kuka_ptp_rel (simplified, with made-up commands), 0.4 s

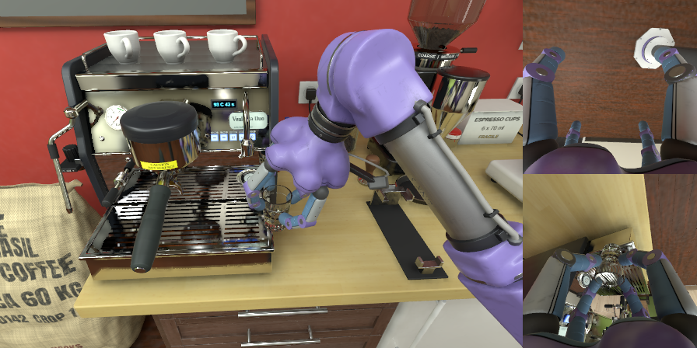R joints 41 22 92 77 -139 -9, 713 -401 1077, 41 2 -91, 41 89 20, 49, tips 0 -34 178, 35 0 178, 1 35 179, -36 -1 178. L joints -1 137 118 -70 81 -93, 444 405 1199, 0 0 -100, 0 -100 0, 195, tips 0 110 179, 110 0 179, 0 -110 179, -110 0 179. Camera 489 -79 1410, 52 -63 -57, -78 -63 0

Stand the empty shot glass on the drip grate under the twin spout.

R: PTP_REL {A1 4.94, A2 -9.91, A3 -7.34, A4 -13.96, A5 4.50, A6 -5.26}
R: GRIP(34.5)
L: PTP_REL {A1 0.07, A2 -0.07, A3 0.04, A4 -0.08, A5 0.06, A6 0.03}
